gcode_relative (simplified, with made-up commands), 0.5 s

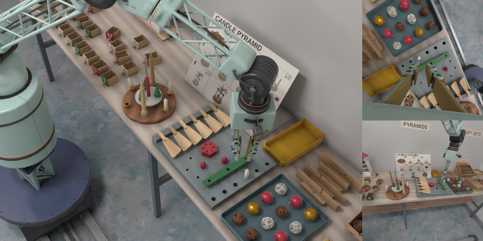R 192 -935 110, 0 3 -100, -55 84 2, 23. Base. Camera -647 -1267 1281, 54 37 -75, 56 -83 -1

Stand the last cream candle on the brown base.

G91 G1 X-3.5 Y-19.6 Z-53.0
